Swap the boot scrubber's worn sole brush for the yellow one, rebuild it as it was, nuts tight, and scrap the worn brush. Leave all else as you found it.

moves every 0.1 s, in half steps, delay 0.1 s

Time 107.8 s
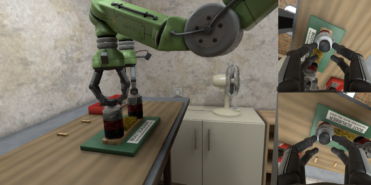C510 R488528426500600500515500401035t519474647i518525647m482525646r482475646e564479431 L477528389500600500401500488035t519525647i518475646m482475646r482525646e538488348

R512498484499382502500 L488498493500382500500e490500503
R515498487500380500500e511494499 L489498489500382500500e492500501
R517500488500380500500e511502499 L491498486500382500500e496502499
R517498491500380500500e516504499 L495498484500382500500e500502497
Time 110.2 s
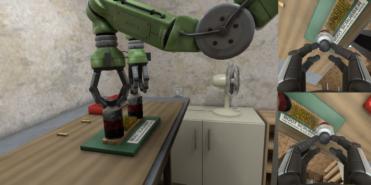C510 R497528428500600500476500597028t519478647i518522647m482520646r482481646e573476431 L478528380500600500599500515028t519521647i518478647m482481646r482518647e542489344

R502498491500558500500t500527489i500465484m500469484r500530484 L493500500499558502500t499468484i500543476m500539477r500461476
R501498486500594500500t500538478i500450467m500456468r500544468 L487498500499596502500t499459474i500553460m500545463r500455463
R498498483500612500500t500539476i500449464m500464472r500536472 L486498505500614500500t500463477i500548466m500533474r500467475
R495498484500618500500t500533481i500456472m500473482r500527482 L486496509500616500500t500465480i500547469m500531478r500470479
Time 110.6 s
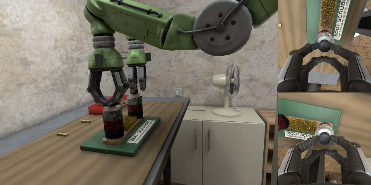C510 R497528426500600499525501597022t518482646i518519646m482505640r482495640e573479431 L476528380500600500594500466021t518518646i518481646m482495641r482504640e541488345

R491498486500618500500t500531484i500458476m500476486r500524486 L489496511500618500500t500467482i500545472m500529481r500472481
R490498487500618500500t500532482i500456473m500474483r500526483 L491496516502618501500t500468483i500544473m500528482r500473482e491476506
R487496490500618500500t500533482i500455472m500473482r500527482 L494496518502618501500t500469484i500543475m500527483r500474484e494474505
R486498495500618500500t500532483i500456474m500474483r500526483 L498496519500618500500t500470484i500542475m500526483r500475484e494474505
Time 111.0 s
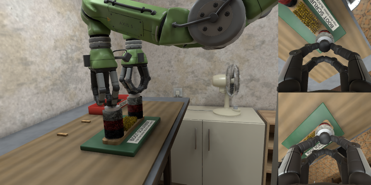C510 R495528423500600500590500545022t518482646i518520646m482505641r482495640e570483431 L473528383500600500536500407021t519518646i518481646m482495641r482504640e539483346

R486498499500618500500t501531483i500457474m500475483r500525483 L504496518500618500500t500471485i500540477m500525484r500476485e496478505
R486498502500618500500i500458475m500475484r500524484 L507496518500618500500t500472486i500539479m500523486r500477486e499478504
R486496505500618500500t501530484i500459476m500476485r500524485 L511496516500618500500i500538480r500478487
R488496509500618500500e480508500 L515496514500618500500t499473487m500522487
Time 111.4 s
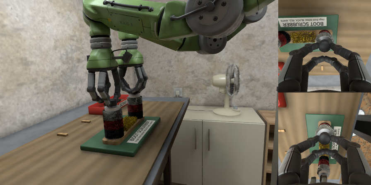C510 R491528423500600500592500461022t519482646i518520646m482505641r482495640e565487430 L473528387500600500452500412021t519518646i518481646m482495641r482504641e538478347

R491498511500618500500e488498503 L517496511500618500500t499474488i500537481m500521488r500479488e504496501
R495498514500618500500e490496503 L520496507500618500500i500536481r500480488e506504499
R498496516500618500500e492498504 L519496505500618500500t500475489i500535482m500520489r500481489e507504498
R501498516500618500500e495500504 L522498501500618500500t500476489i500534483m500519490r500482490e509498494
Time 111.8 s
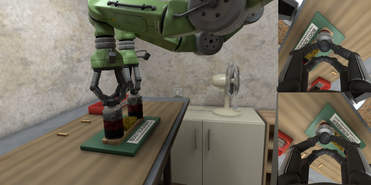C510 R489528426500600500531500405022t519482646i518520646m482505641r482495641e563488430 L476528389500600500402500479021t518518646i518481646m482494642r482504641e540477346

R503498515500618500500e499498504 L521498496500618500500t500477490i500533484m500517491r500483491e510502493
R508496516500618500500e502498504 L520498493500618500500t500478490i500531485m500516491r500485492e510504493
R512498514500618500500e506500505 L519498489500618500500t500479491i499529487m500514493r500486493e510502493
R514498511500618500500e509502504 L515498487500618500500t500480492i499528488m500513494r500488494e510500493
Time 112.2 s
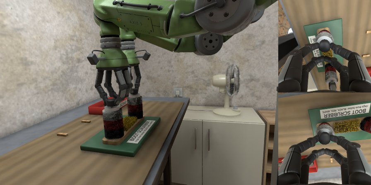C510 R489528429500600500448500415022t519482646i518520646m482505641r482495641e563488431 L480528388500600500421500561022t519518646i518481646m482494642r482505641e543478345

R517498508500618500500e510500503 L511498483500618500500t500481492i499527488m500512494e508502493
R518498506500618500500e513500503 L509498482500618500500i499526489m500511494r500489495e508504493
R519498502500618500500e514498501 L505498481499618502500t499483493i499525490m500510495r500491496e506502495
R518498499500618500500e514502501 L500498480499618502500i499524490m500509495e504502495
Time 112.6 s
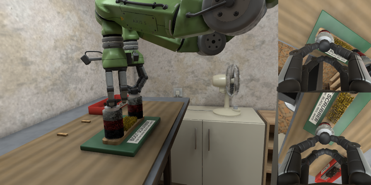C510 R492528431500600500401500483022t519482646i518520646m482505641r482495641e566488432 L482528385500600500494500600022t519518646i518480646m482494642r482505642e545478343

R519498495499618502500e513508500 L496498482500618500500t499484494i499523491m500508496r500492496e501494498
R516498492499610502500e508516499 L493498482500610500500t500484494
R509498494498570499500 L496498489500572500500m500508496
R504496498500528500500 Lt500484494i499522492m500507497r500493497
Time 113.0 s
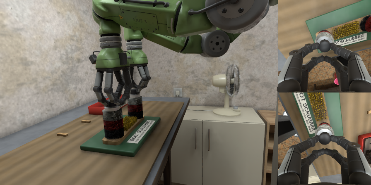C510 R496528430500600500419500559022t519482646i518520646m482505641r482495641e569490432 L481528382500600500568500574022t519519647i518481646m482494642r482505642e546477342

Lt500485494i499521492m500506497r500494497
Li499520492
R500498500500498500500t500523489i500468484m500482489r500518489 Lt500489496i499515495m500504498r500496498
Rt500508497i500488496m500493497r500507497 Lt500496499i500505499m500502500r500499500
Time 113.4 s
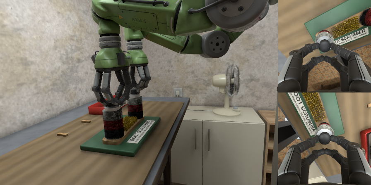C510 R496528430500600500423500563022t519482646i518520646m482505641r482495641e569491432 L481528381500600500571500570022t519519647i518480646m482493643r482505642e546476342

R500496500500498500500t500499500i500500501m500500501r500500501 L501498498499498502500t500501500i500499500m500499500r500501500
R500498500500494500500t500499500i500501500m500501500r500499500 L503498500500494500500t500501500r500501500
R500498500500484500500t500499500i500502500m500501500r500499500 L504498501500486500500t500501500i500499500m500498500r500502500
R496500502500448500500t500499499i500502499m500501499r500498499 L506498505500448500500t500502500i500498500m500498500r500502500
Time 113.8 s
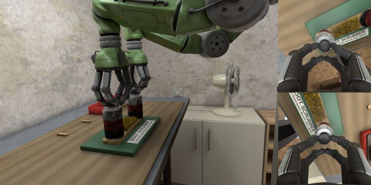C510 R496528430500600500420500560027t519478647i518522646m482507642r482493642e568490432 L481528382500600500569500572027t519521647i518478647m482492643r482507643e546476342

R491500506500408500500t500496500i500505500m500507501r500493501 L509500512500406500500t500505500i500495500m500492501r500508501
R486500505500386500500t500495500m500513503r500487503 L508500516500386500500t500506499i500494499m500487502r500514502
R484498501500380500500t500497500i500503500m500514504r500487504 L504498518500382500500t499504499i500497499m500488502r500514503
R484498498499380502500i500500501m500511503r500489503 L501498518500380500500t499500500i500500499m500491502r500510503
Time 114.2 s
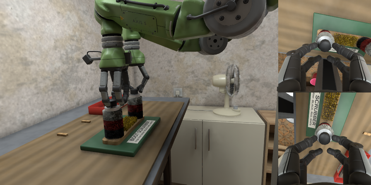C510 R493528431500600500400500498036t519474646i518526646m482516644r482484644e567488432 L482528384500600500510500600037t519527647i518474646m482482644r482517644e545480343

R485498493499382502500t500501500i500499500r500493502 L497500518500380500500t500498500i500501500m500495502r500506502
R489500489500382500500m500504501 L493500515500382500500m500497501
R491500486502382501500r500498501 L490498513500382500500
R494498485502380501500e498474496 L488498509500380500500m500499500r500501500
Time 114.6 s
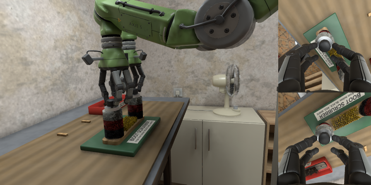C510 R489528430500600500437500423035t519475646i518525646m482524646r482476646e564484432 L481528388500600500430500572035t519526647i518474646m482476646r482524646e542484345

R496498482500380500500 L487498507500380500500
R500498480500382500500 L485498503500382500500e483510512
R505500481499382502500 L483500499499382502500e487502507
R508498483499382502500 L484498495500382500500e489496504
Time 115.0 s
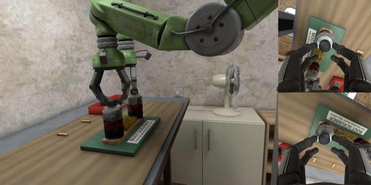C510 R489528426500600500518500402035t519475646i518525646m482525646r482475647e564479431 L477528389500600500400500493035t519526647i518474646m482475646r482525646e539488347

R512498484500382500500 L486500492500380500500e490500503
R515498487502382501500e511496499 L489498489500380500500e492502501
R519500489500382500500e514506498 L491498486500380500500e496502499
R518500493500380500500e514506501 L495498484500382500500e500502497
